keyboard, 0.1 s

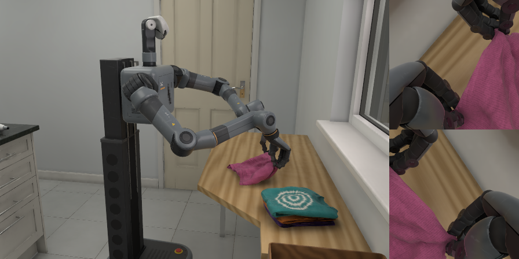R 355 518 1358, -14 99 -5, 94 15 30, 0, tips 17 45 121, 25 59 126, 6 51 123, -13 49 121. L 348 518 1509, -15 99 7, -89 -17 43, 0, tips 18 -43 121, 25 -59 126, 6 -59 125, -13 -50 121. Base. Camera 614, 0 26 97, 100 0 0

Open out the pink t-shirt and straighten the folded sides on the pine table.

R> r3 s1 L> r2
